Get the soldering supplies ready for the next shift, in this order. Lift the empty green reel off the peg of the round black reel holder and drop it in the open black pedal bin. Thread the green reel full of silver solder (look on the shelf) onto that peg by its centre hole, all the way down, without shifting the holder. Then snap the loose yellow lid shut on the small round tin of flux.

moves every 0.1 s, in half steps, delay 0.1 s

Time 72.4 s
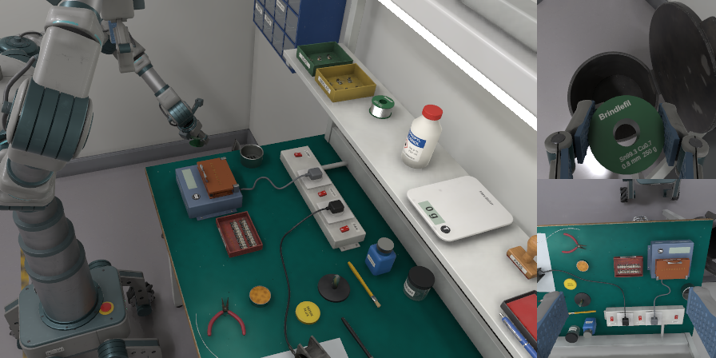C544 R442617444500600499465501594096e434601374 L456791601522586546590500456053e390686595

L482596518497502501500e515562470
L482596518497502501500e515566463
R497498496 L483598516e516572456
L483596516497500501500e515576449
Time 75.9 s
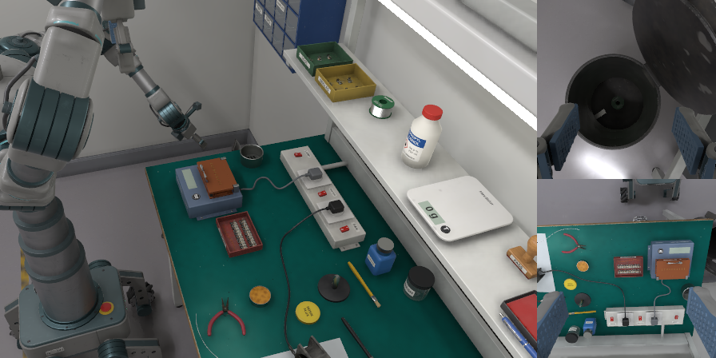C544 R442617444500600499465501594096e434601374 L455787601537585538573499431078e379683600

L518390473504520497500e474448516
L521394468504518497500e478454511
L525396464504516497500e490458506
L532400456505514496500e501458503
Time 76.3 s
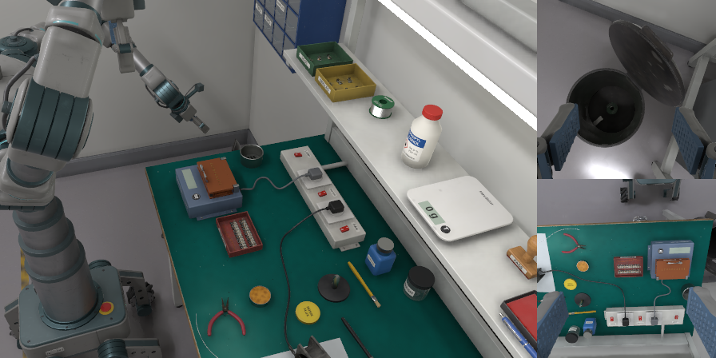C544 R442617444500600499465501594096e434601374 L459764595544583534562499422078e373673603

L536404447505514496500e515464497
L542410440505512496500e526468493
L545418433503510495500e540472487
L548426428503506495500e552474482
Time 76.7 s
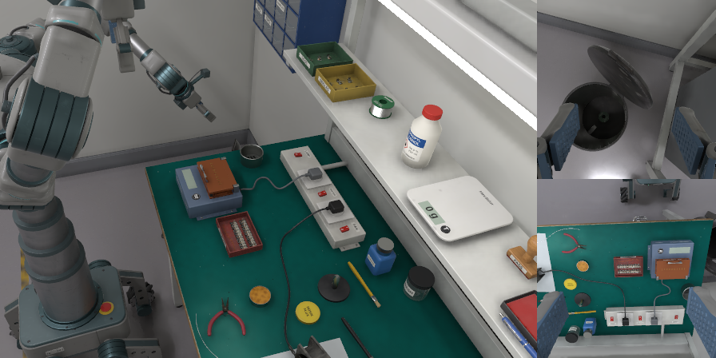C544 R442617444500600499465501594096e434601374 L467745584550580532554500416078e378665601

L553432424504504493500e565472475
L553442419504504493500
L555446418504502493500
L559448416504500493500e579480455
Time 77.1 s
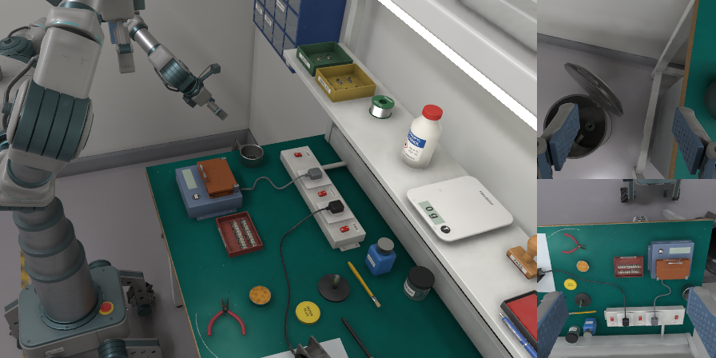C544 R442617444500600499465501594096e434601374 L479731568555577533551500414078e392660595

L557450415504500493500e578478448
L557452415504500493500e576482444
L553454417504500493500e571484440
L546460427503500495500
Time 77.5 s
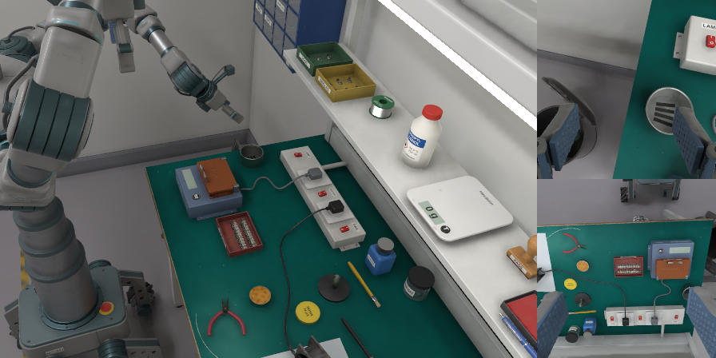C544 R442617443500600499465501594096e434601374 L492721550559573535552500414078e409656584

L538464443503500495500
L523476464
L507488486
hold
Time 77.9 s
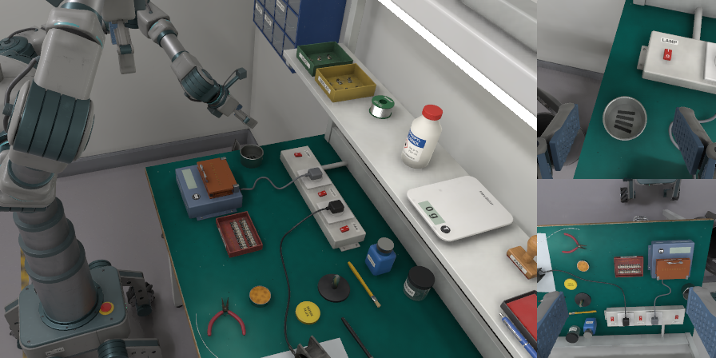C544 R442617443500600499465501594096e434601374 L499716539560571537552500415078e415654577

hold
hold
hold
hold
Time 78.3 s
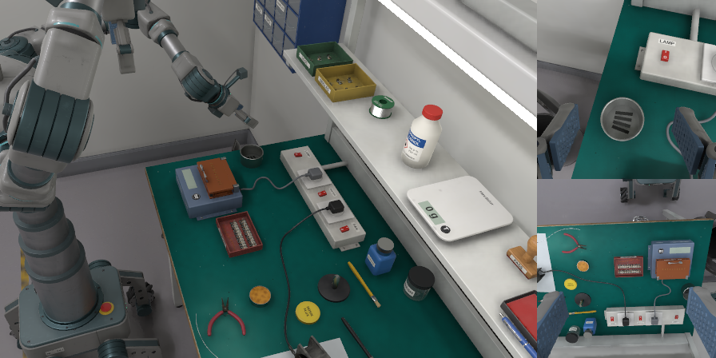C544 R442617443500600499465501594096e434601374 L500715539561571536552500414078e415654577

L496500503
hold
hold
hold
B500498500
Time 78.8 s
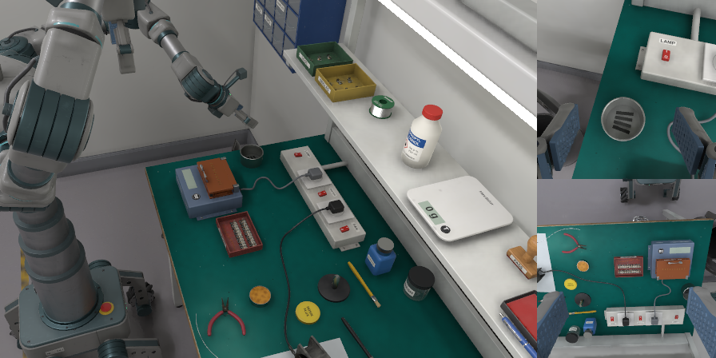C544 R442617443500600499465501594096e434601374 L499716539561571536552500414078e415655577

B501491500
B501480500
B502469500
B502459500
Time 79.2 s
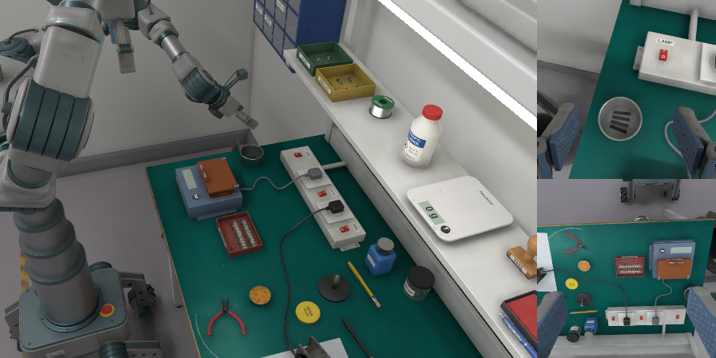C544 R443617441500600498465502594096e438601366 L501716536561571536552499414078e419654570

B503450500
B503443500
B504438500
B504436500
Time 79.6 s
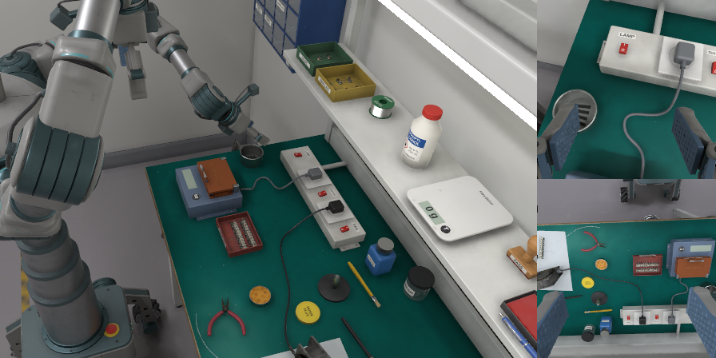C544 R454617417500600499465501594096e448602343 L511716513561571536551500414078e429654547

B504435500
B503436500
B503438500
B503442499
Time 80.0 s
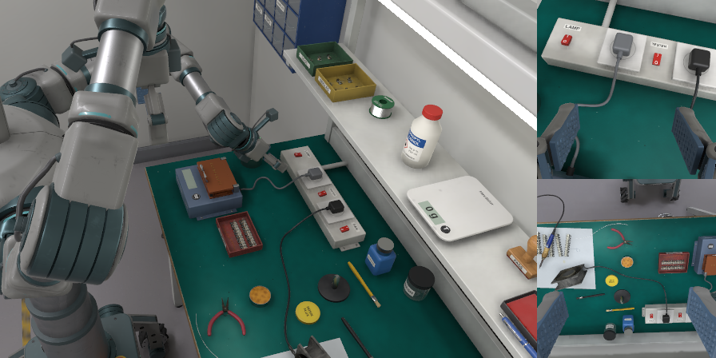C544 R466617391500600499465501594096e459601319 L523716487560571537552500414078e439655523

B503448499
B503455500
B502464500
B502474500
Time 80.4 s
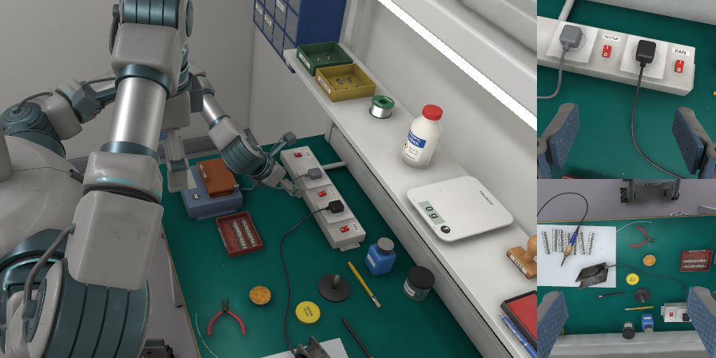C544 R475617370500600500465500594096e467601301 L532716466560571537552501414078e448655504

B501486500
hold
hold
hold
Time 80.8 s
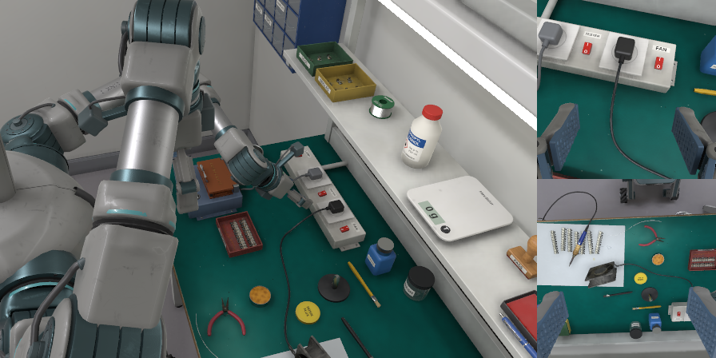C544 R477617366500600500465500594096e468600299 L534716462560571537551500414078e448655502

hold
hold
hold
hold
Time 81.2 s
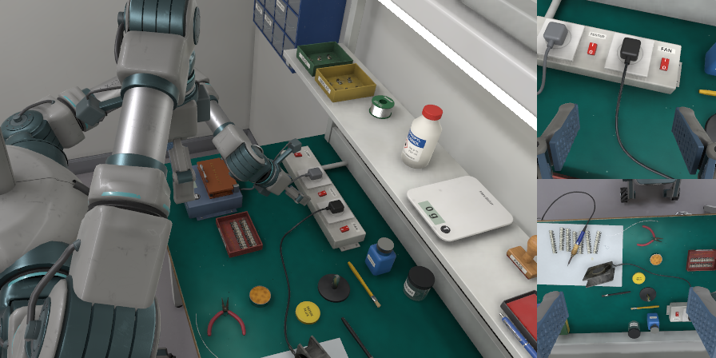C544 R476617368500600499465501594096e468601297 L533716464561571536551500414078e449655501

hold
hold
hold
L500468504501500498492 B500500500
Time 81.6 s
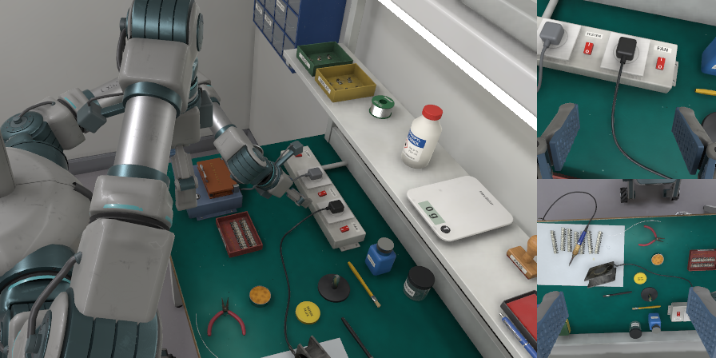C544 R477617366500600499465501594096e468601297 L534716462561571536551500414078e449654501

L504436506503500495500
L503410508504500493500
R496498498 L504398509504500493500e484452501
L506390510505500491500e483448498
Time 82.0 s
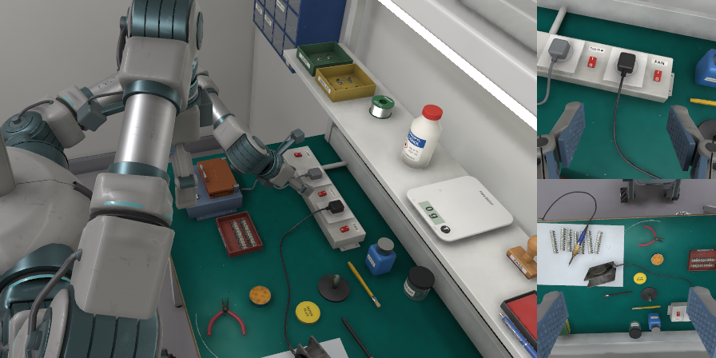C544 R476617366500600499465501594096e468601297 L535702464563568538551500414070e446646501

L508388511505500491500e484454496
L510388512505500491500e484458496
L513392514505500491500e489460490
L521394520505500491500
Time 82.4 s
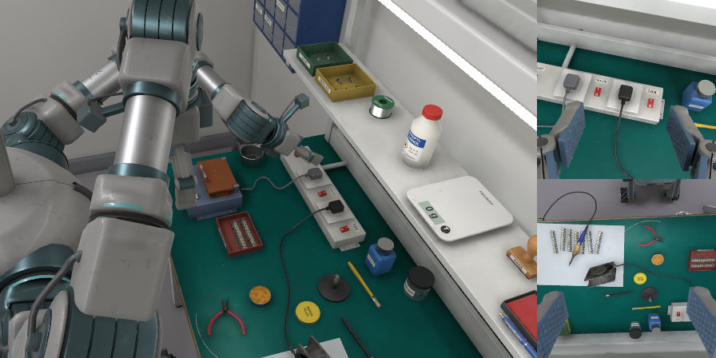C544 R476617366500600499465501594096e468601297 L537678466568562540551500414070e443636500

L534402526505500494500
L552416535505500494500
L568432544504500493500
L577452551
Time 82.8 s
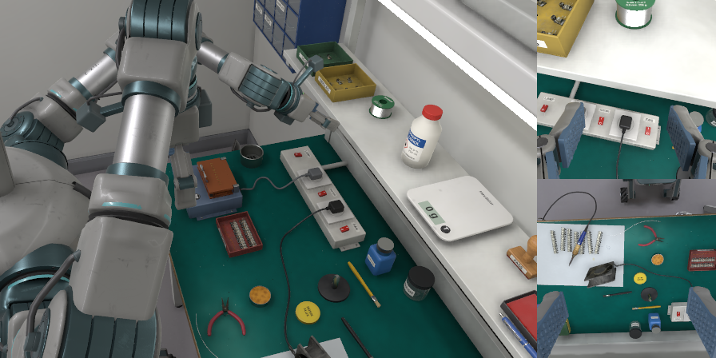C544 R476617366500600499465501594096e468601297 L547658472570558542551500414070e444632496

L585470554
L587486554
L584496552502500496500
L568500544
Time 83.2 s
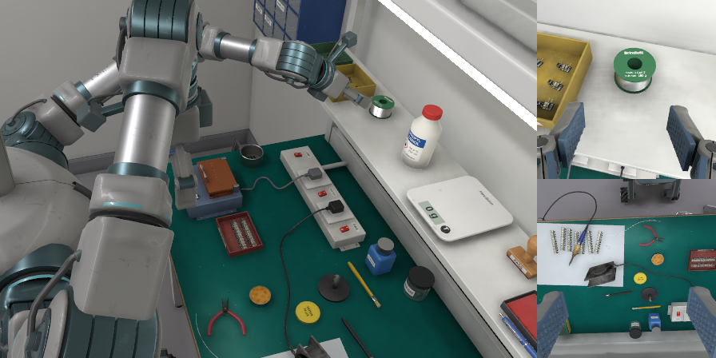C544 R476617366500600499465501594096e468601297 L566653484571557542551500414070e454636487

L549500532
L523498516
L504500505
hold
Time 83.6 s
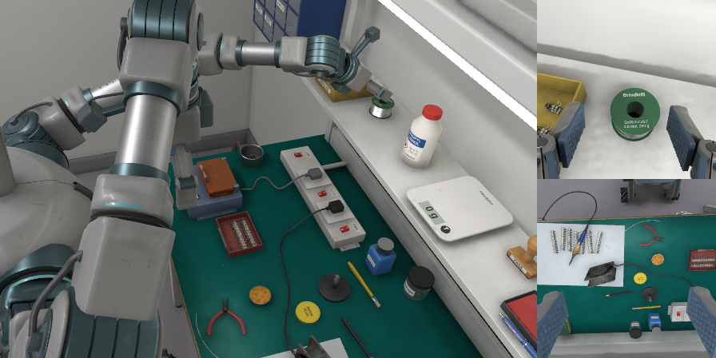C544 R477617366500600499465501594096e468601297 L575653489571556542551500414070e458639481

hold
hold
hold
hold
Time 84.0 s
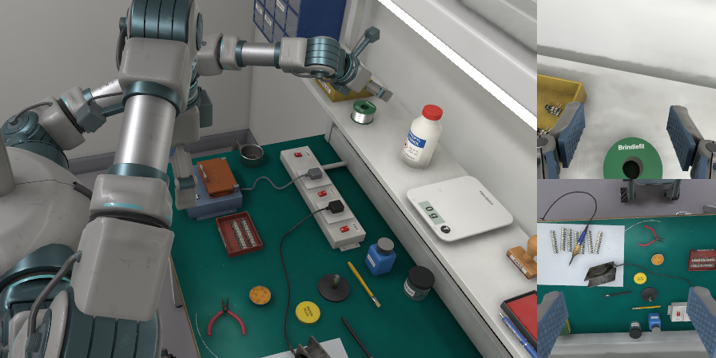C544 R477617366500600499465501594096e468601297 L575653489572556542551500414070e458639482

L491506495497492505500
L486514488495484511500
L484520483492482512500
L483524485492480512500
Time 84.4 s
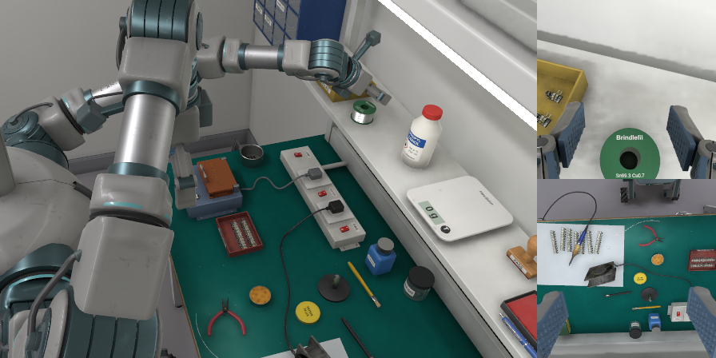C544 R476617366500600499465501594096e468601297 L573656487564561546558500419070e461639477

L483528489493484510500
L488532492495490509500
L493532496497494505500
L494530499
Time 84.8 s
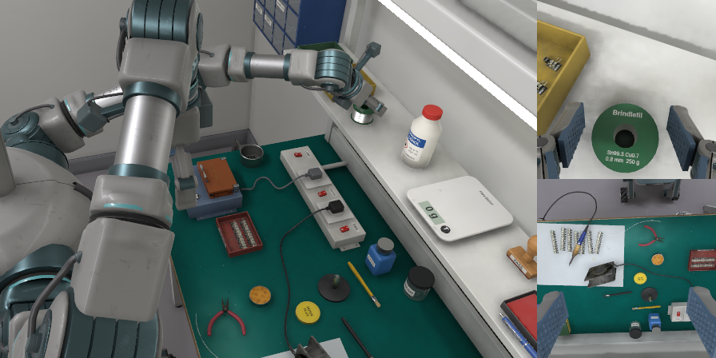C544 R477617366500600499465501594096e468601297 L572663485556567549565500424070e463641473

L495516502
L495504502
hold
L495498502500500500460
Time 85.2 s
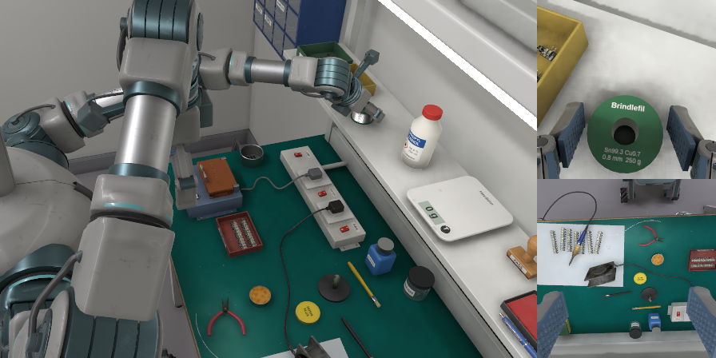C544 R476617366500600499465501594096e468601297 L572666485556567549566500425070e463642475

L496498503500500500460
L496498503500500500460
L496496500500500500460
L496492500500500500490
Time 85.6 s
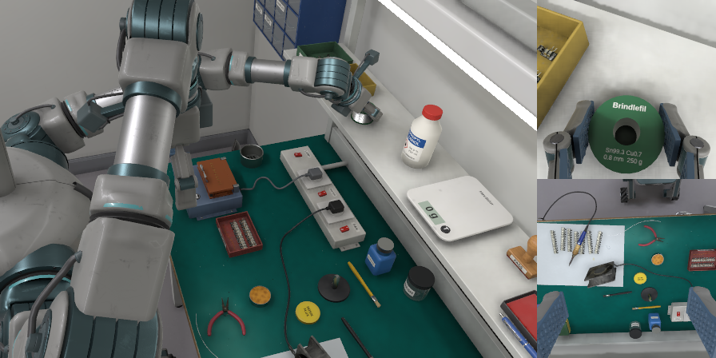C544 R477617366500600499465501594096e468601297 L572666485556567549566501425055e463642474

L493474496500502500490
L486452493501504498490
L467450476499508497500
L445462458498512499500e467462542
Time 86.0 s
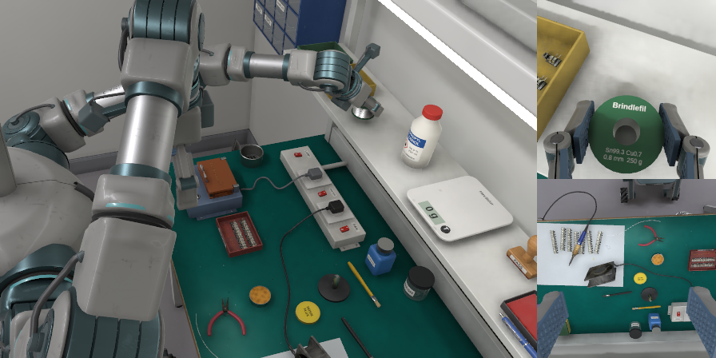C544 R477617366500600499465501594096e468601297 L569659483558567547563500422054e461638477

L428476443500516500500
L417486433499520502500
L414498427499524502500
L417510426497526501500
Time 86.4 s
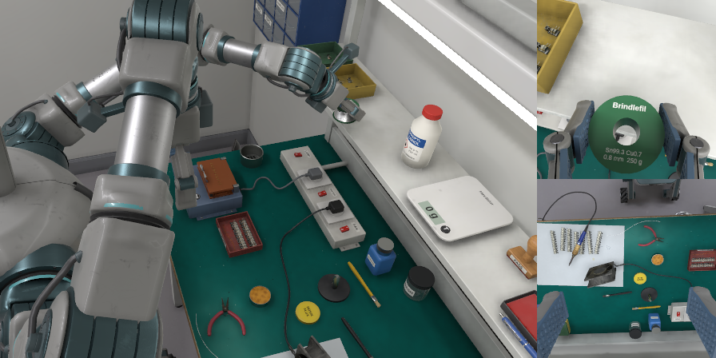C544 R476617366500600499465501594096e468601297 L553657468564566539551501414054e450632489

L430534431497532501500
L447558437499536502500
L466582449499538502500
L480596456499538502500
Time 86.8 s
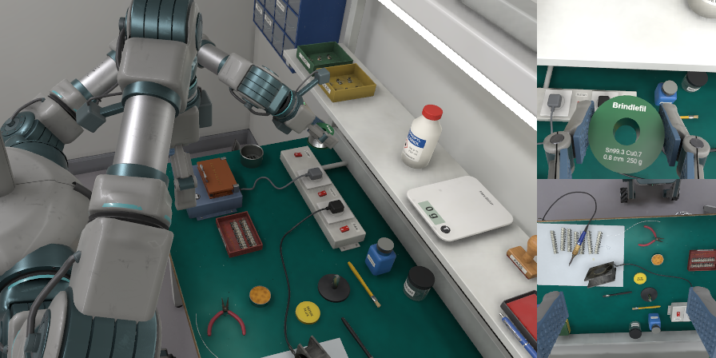C544 R476617366500600499465501594096e468601297 L541669455571567521528501404054e444636499

L489602461500536500500e500554527
L492602462500532500500e504550518
L493602461500528500500e514556507
L497602458500524500500e521560499
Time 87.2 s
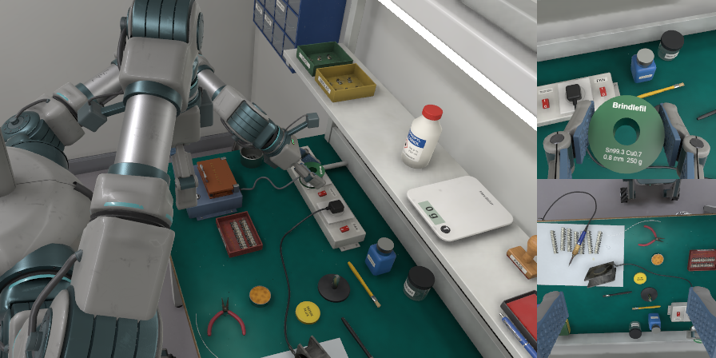C544 R477617366500600499465501594096e468601297 L540689447574567505506501400054e444645502

L502602456500518500500e528560490
L507600456500514500500e529558483
L508600454e533562474
L508598454500504500500e535566466
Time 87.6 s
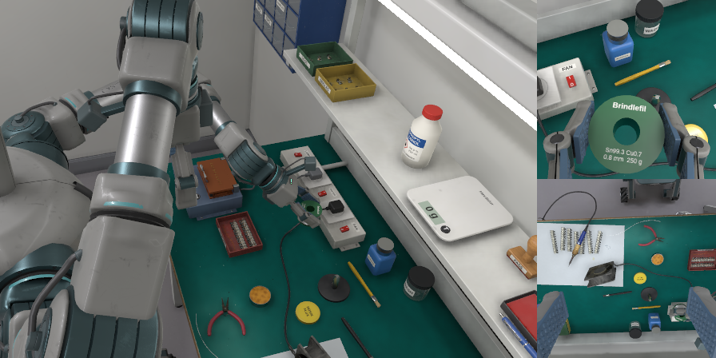C544 R477617366500600499465501594096e468601297 L542715437574567496493501400054e452661499

L510596454e537566458
L511592456e533564456
L507576463e527556460
L505552473e518540469
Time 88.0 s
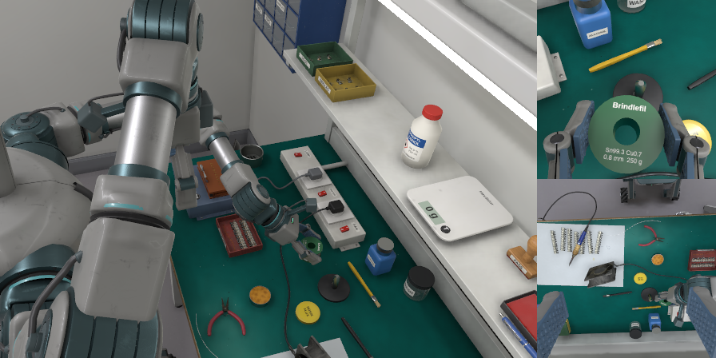C544 R477617366500600499465501594096e468601297 L545735427574567495493501400054e458674491

L501526485
hold
hold
hold
hold
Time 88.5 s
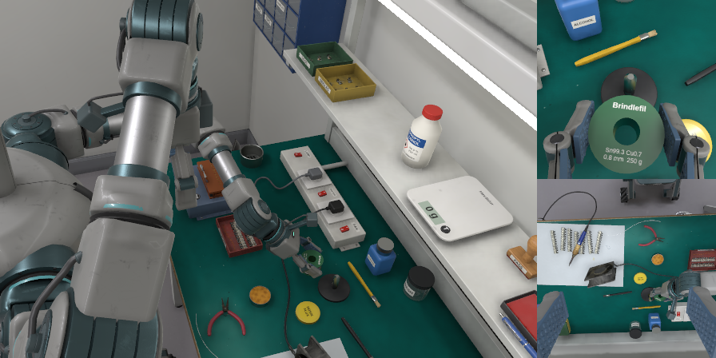C544 R477617366500600499465501594096e468601297 L546739425574567495493501400054e460676489

hold
L496494503
hold
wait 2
L524498497
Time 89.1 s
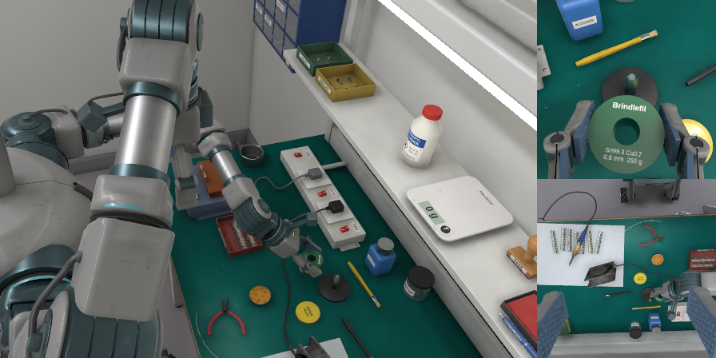C544 R477617366500600499465501594096e468601297 L546738425574567495493501400054e459676489

L551500492
L562502489
L562504489
L549506491
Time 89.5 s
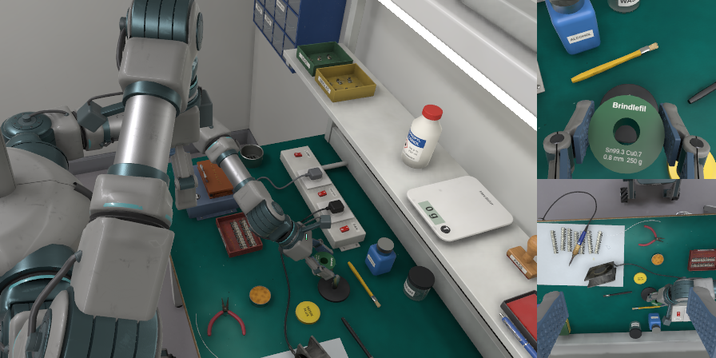C544 R477617366500600499465501594096e468601297 L557740424574567495493501400054e464678480

L530510495e516510463
L513516497
L500520500
L496522500
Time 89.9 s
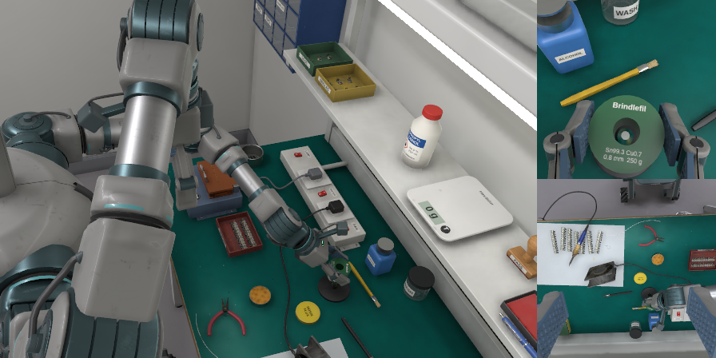C544 R477617366500600499465501594096e468601297 L564744423574567495493500400054e466681476

L497524501
L497532501
L495538502
L495534502
